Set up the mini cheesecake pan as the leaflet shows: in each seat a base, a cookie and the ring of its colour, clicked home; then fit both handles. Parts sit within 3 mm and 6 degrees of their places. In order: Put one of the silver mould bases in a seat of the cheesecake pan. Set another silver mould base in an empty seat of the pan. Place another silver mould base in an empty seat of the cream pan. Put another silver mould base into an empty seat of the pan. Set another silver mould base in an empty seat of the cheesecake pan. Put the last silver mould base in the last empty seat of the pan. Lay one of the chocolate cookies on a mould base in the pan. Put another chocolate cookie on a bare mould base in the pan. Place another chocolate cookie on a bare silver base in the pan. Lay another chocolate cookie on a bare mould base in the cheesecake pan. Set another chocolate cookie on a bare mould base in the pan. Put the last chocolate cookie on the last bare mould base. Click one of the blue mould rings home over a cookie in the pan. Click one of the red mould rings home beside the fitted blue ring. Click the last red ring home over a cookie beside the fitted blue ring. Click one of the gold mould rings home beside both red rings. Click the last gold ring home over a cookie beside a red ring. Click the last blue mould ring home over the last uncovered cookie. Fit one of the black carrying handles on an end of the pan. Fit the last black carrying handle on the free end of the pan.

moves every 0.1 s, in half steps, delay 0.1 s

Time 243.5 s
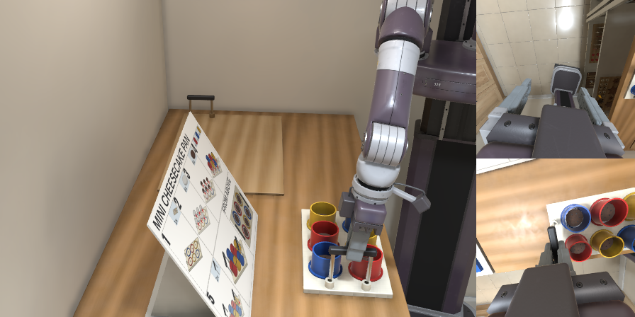C528 R553662454488599501509500600013e579564507 L666630457500600501405500532094e678518499

R499506504
R501508503
R501510503
R501510503
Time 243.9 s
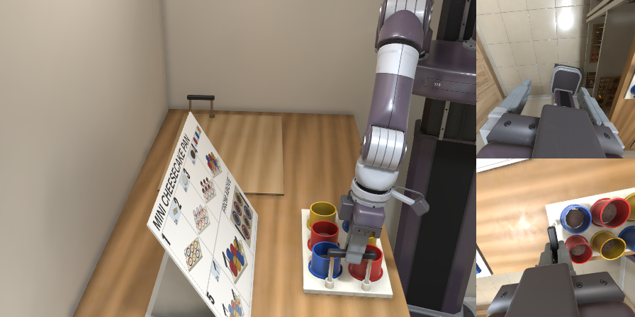C528 R553664455488599501509500600013e578565507 L666630457500600501405500532094e678518499

R501510503
R501508503
R502508501500500500500
R502508501
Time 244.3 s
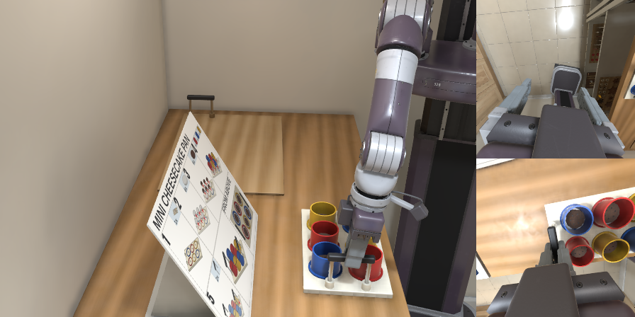C528 R553666455488599501509500600013e578567507 L666630457500600501405500532094e678518499

R501508503
hold
hold
hold
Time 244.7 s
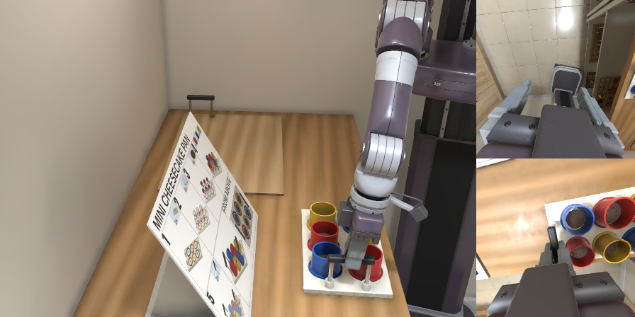C528 R553667455488599501509501600013e578568507 L667630457500600501405500532094e678518499

R501502503500500500519
R501500503
R501496503
hold
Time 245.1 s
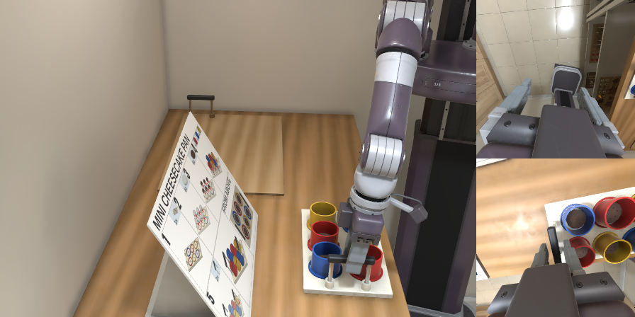C528 R553667454488599501509500600032e578568507 L666630457500600501405500532094e678518499

hold
hold
hold
hold
R501490503
